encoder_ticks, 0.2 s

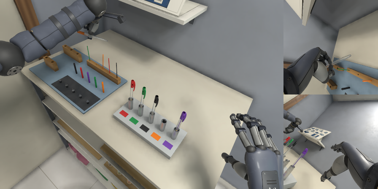R joints 10 60 -38 94 26 37 29, 542 -253 181, 68 60 -42, 32 28 91, 96, tips 15 -12 123, 21 106 124, 4 106 125, -13 107 122, -28 104 102. L joints 46 21 -21 72 -14 -97 42, 645 408 165, -17 29 -94, -68 -73 -10, 0, tips 18 -37 106, 19 -53 107, 7 -45 64, -10 -42 57, -22 -41 52. Torso joints 816. Base. Camera 214 -182 553, 58 38 -72, 61 -79 8
2162,2736,1618,3118,2343,2473,2383,96,15,-12,123,21,106,124,4,106,125,-13,107,122,-28,104,102,2567,2290,1812,2863,1886,944,2527,0,18,-37,106,19,-53,107,7,-45,64,-10,-42,57,-22,-41,52,816,0,0,2048

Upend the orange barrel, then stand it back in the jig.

2163,2737,1618,3120,2343,2472,2383,96,15,-12,123,21,106,124,4,106,125,-13,107,122,-28,104,102,2566,2297,1775,2907,1900,919,2496,0,18,-41,104,20,-50,106,7,-45,65,-10,-42,57,-21,-41,53,815,0,0,2048
